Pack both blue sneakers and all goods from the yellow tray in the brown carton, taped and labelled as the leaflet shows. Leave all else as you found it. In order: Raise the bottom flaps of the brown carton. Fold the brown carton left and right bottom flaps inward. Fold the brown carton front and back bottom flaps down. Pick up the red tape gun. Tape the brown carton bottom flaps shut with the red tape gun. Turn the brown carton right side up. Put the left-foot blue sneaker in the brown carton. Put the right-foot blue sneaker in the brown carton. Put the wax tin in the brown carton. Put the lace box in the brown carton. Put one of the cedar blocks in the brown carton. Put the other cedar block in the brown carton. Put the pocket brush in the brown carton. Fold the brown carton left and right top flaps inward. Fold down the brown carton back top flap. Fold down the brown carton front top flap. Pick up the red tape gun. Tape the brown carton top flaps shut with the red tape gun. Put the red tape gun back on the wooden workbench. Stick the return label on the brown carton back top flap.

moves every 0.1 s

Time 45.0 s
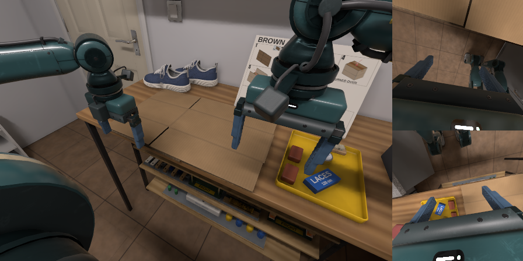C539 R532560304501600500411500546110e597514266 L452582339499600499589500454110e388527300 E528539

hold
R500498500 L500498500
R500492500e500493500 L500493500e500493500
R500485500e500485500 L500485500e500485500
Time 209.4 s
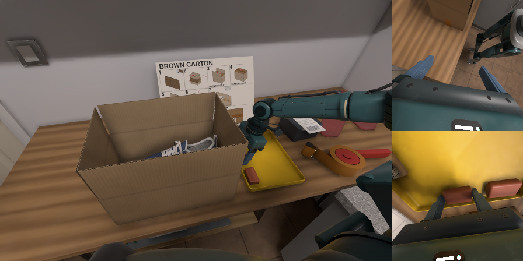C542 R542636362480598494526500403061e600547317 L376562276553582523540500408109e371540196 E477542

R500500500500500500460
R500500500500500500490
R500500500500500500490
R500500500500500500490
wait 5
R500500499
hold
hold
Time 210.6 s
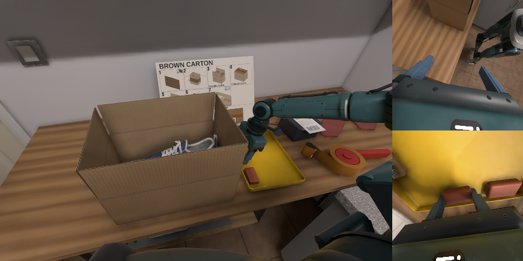C542 R542636362480598494526500403060e601547317 L376562276553582523540500408109e371540196 E477542

hold
R504481501
R507461500
R505447497e516482487
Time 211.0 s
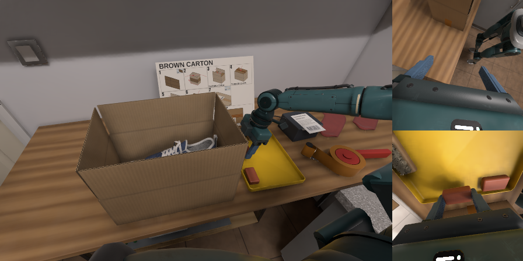C542 R544625362480598495526500403060e604545315 L376562276553582523540500408109e371540196 E477542

R501443492e515483487
R498438489499501500500e512486487
R497436487e511488488
R496435486499501500500e508487490
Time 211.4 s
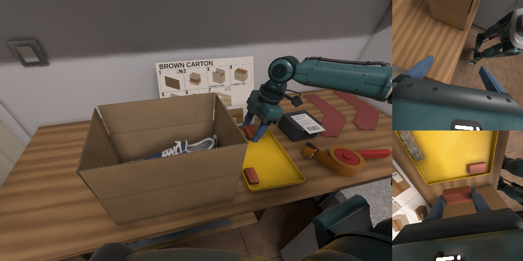C542 R543599358480598495524500403060e609539309 L376562276553582523540500408109e371540196 E477542

R494435485
R487437485499501500500
R476442484
R460456483
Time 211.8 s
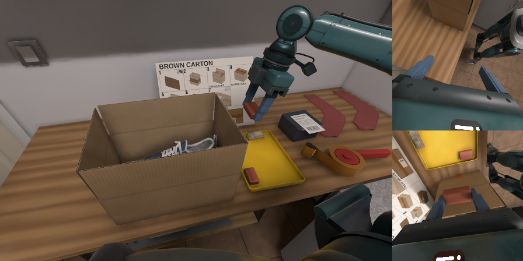C542 R536573351480598496523500403060e609533309 L376562276553582523540500408109e371540196 E477542

R446470483e472479524
R438482484e464478527
R435490486e459480527
R435497486
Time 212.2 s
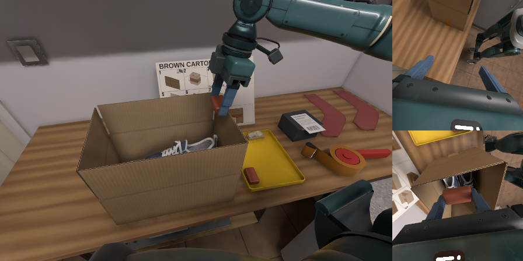C542 R510566344480598495523500403060e594524320 L376562276553582523540500408109e371540196 E477542

R435502486
R435510486
R436517486e446495518
R438524487500501501500e446497514
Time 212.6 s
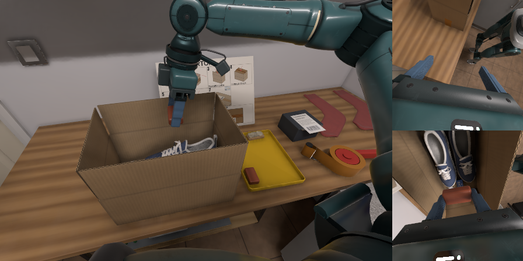C542 R483571338480598495523500403060e572520329 L376562276553582523540500408109e371540196 E477542

R441529488
R443534488
R446538488
R453545490500500500500
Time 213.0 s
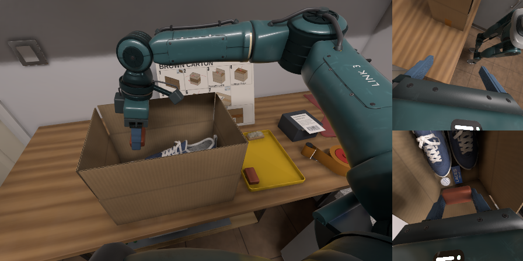C542 R459586332480598495523500403060e549524333 L376562276553582523540500408109e371540196 E477542

R463554492e460523500
R475561494
R485563496
R492559498
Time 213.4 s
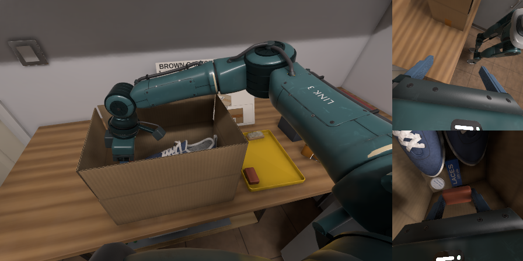C542 R449611329480598495523499403060e534536333 L376562276553582523540500408109e371540196 E477542

R495550499e490527498
R496538500e490517497
R497528500e493515497
R499522500e495513498
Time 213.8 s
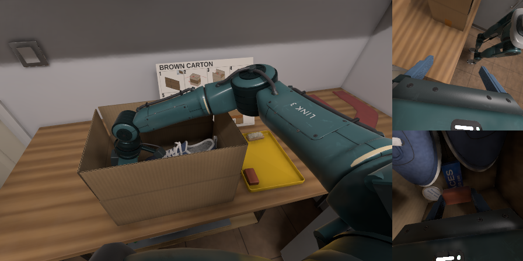C542 R447627329480598495523500403060e530546332 L376563276553582523540500408109e371540196 E477542

R499520499
R499511500
hold
hold
hold
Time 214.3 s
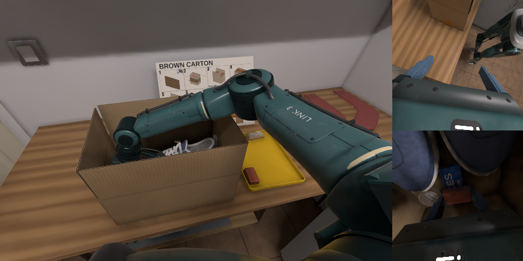C542 R447630328480598495523500403060e529549331 L376562276553582523540500408109e371540196 E477542

R500500501500500500512
hold
R500500500
hold
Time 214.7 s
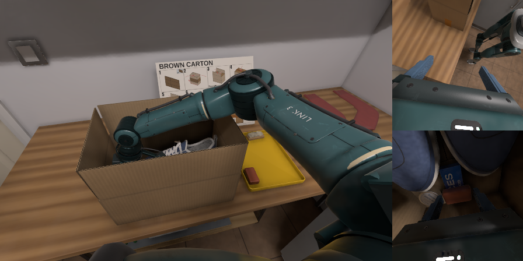C542 R447630329479598495523500403072e529549331 L376562276553582523540500408109e371540196 E477542

hold
hold
R500497500
R502481500
R504462501
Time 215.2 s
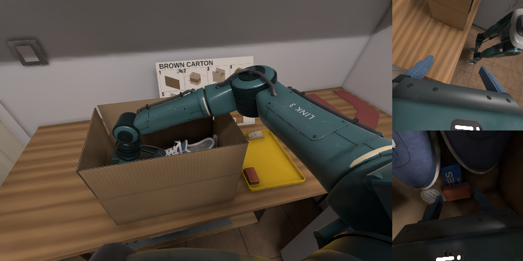C542 R448625329480598495523500403072e530547331 L376562276553582523540500408109e371540196 E477542

R506447502e513469504 Le499500500
R508441503e514465503
R511437503e518467502
R516437504e522469501
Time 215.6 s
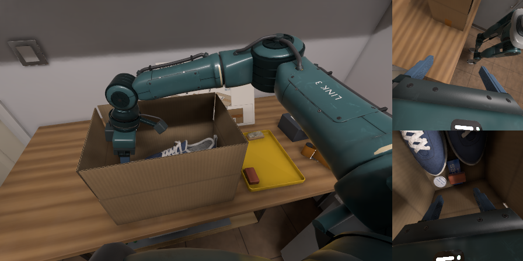C542 R452599330479598495523500403072e537534333 L376562276553582523540500408109e371540196 E477542

R526442507e530471500
R538449509e540475499
R548458511e549481497
R555463512500500500500e554485494
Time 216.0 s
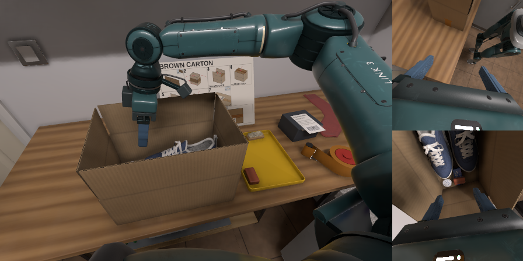C542 R469578335479598496522500403072e553522333 L376562276553582523540500408109e371540196 E477542

R558469513e555491491
R560472513e554496488
R562479514e554502485
R564485514e553504481
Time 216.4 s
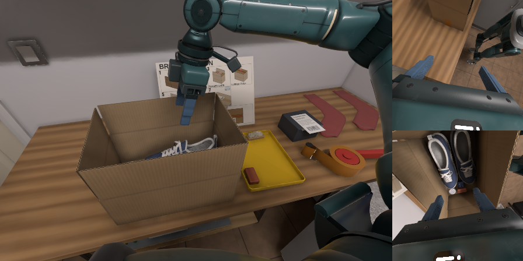C542 R494567341479598496522500403072e577521328 L376562276553582523540500408109e371540196 E477542

R565494515
R566500515
R566506515
R565510514
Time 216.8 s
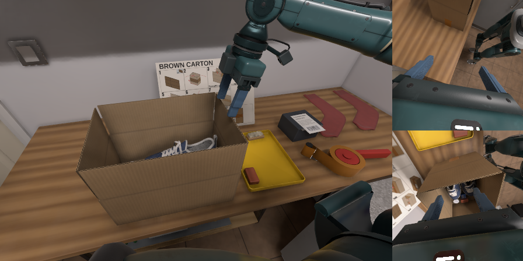C542 R522567347479598495522500403072e598526318 L376562276553582523540500408109e371540196 E477542

R562521510
R556533505
R543547498500501499500
R529556492501502500503
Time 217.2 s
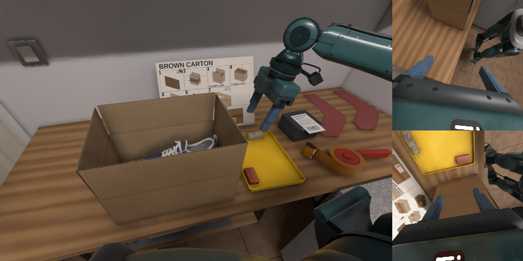C542 R543583348479598495522500402072e613536305 L376562276553582523540500408109e371540196 E477542

R518562487
R514563485500502499500
R512564485
R511559486500502500500
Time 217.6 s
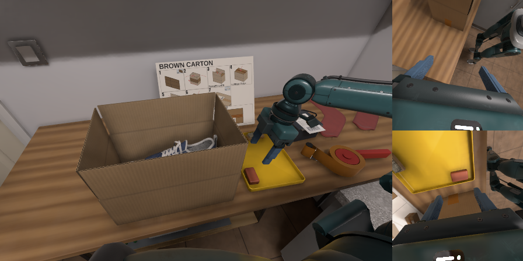C542 R549610342480598496520500402075e618541298 L376562276553582523540500408109e371540196 E477542

R507537491
R503513496
hold
hold
hold
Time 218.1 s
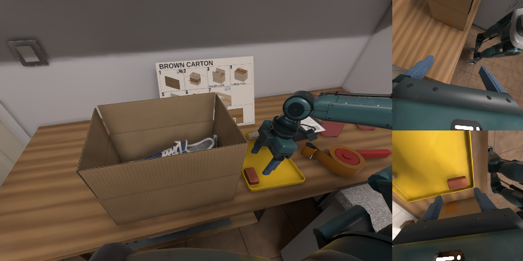C542 R551616340479598496519500402075e619542296 L376562276553582523540500408109e371540196 E477542

hold
R496516501500500500503
R492531501
R492536501
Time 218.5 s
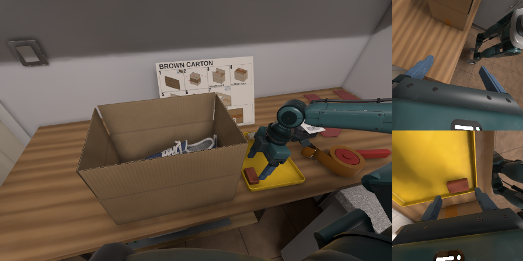C542 R548625340479598496519500402078e617543299 L376562276553582523540500408109e371540196 E477542

R493531501
R494527500
R495522499
R497512499
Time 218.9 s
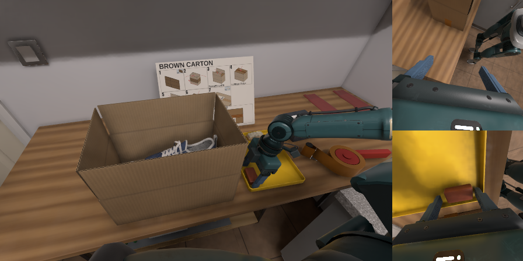C542 R546636340479598496519500402078e613546304 L376562276553582523540500408109e371540196 E477542

R499504500
hold
hold
R500500500500500500460
R500500500500500500460
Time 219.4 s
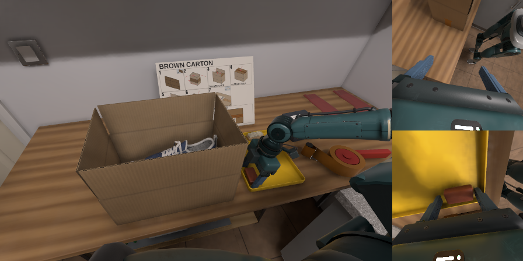C542 R546636340479598496519500402073e613546305 L376562276553582523540500408109e371540196 E477542

R500500500500500500460
R501500500500500500460
R500500500500500500460
R500500500500500500490
R500500500500500500490
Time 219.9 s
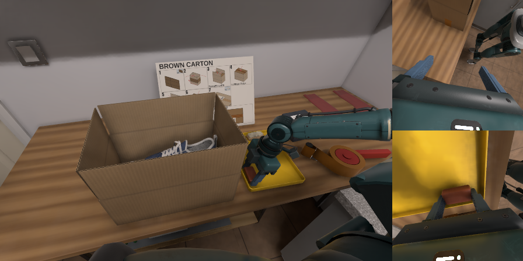C542 R546636340479598496519500402059e613546305 L376562276553582523540500408109e371540196 E477542

R500500500500500500490
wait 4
R503481501
R506462502
R504449505
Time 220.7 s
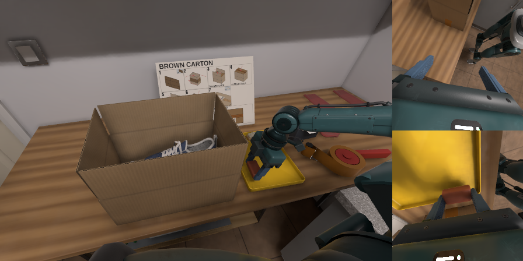C542 R548626341479598496519500402059e615544302 L376562276553582523540500408109e371540196 E477542

R500445507500499500500
R495440510
R492437512499498500500
R491436512
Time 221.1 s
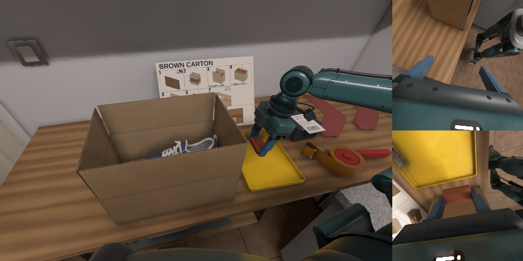C542 R546600346479598496521500402059e617541300 L376562276553582523540500408109e371540196 E477542

R490436512499498500500e491487513 Le500501500
R485438511e486484518
R476441509500499500500e481483523
R462454502500499500500e474483528
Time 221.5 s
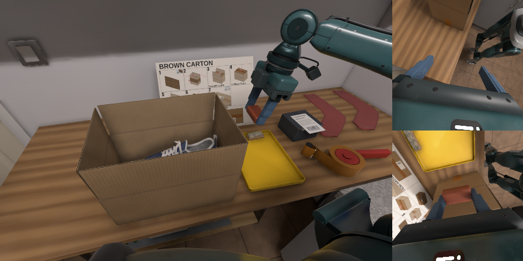C542 R537574350479598496522500402059e611535307 L376562276553582523540500408109e371541196 E477542

R448467495500499500500e467480531
R440481490
R437489487
R436496486
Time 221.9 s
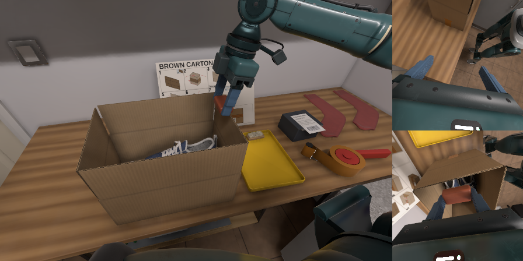C542 R512566345480598495523500403059e596528320 L376562276553582523540500408109e371541196 E477542

R436500486
R437506486e450490522
R438513487e449492518
R439521487500500500500
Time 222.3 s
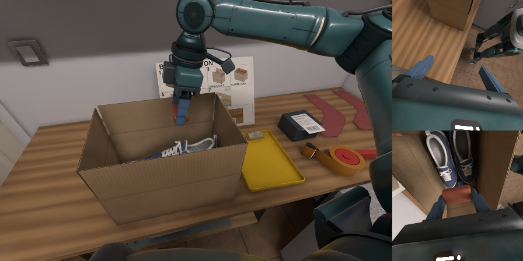C542 R485570338480598495523500403059e574524330 L376562276553582523540500408109e371541196 E477542

R441527488
R443531488
R446534488e449511505
R451541489e453515502
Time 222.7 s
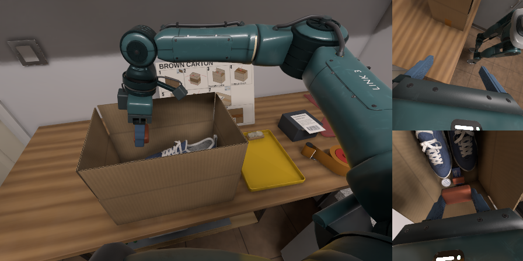C542 R461583332480598495523500403059e551527334 L376562276553582523540500408109e371541196 E477542

R458548491e459521500
R470556494e468526499
R481559496
R489555497
